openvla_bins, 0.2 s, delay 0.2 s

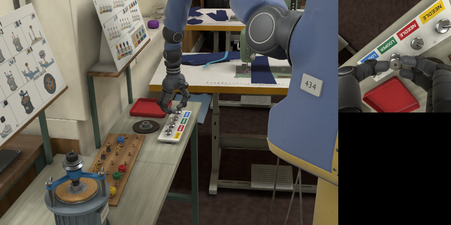R 27 -8 1993, 5 89 44, -80 30 -52, 20, tips 0 -22 158, 15 21 160, -15 21 160. Base. Camera 936, -4 -90 -44

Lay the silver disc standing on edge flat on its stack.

128 132 130 128 128 128 9 128 128 128 128 128 128 128 128 128 128 128 128
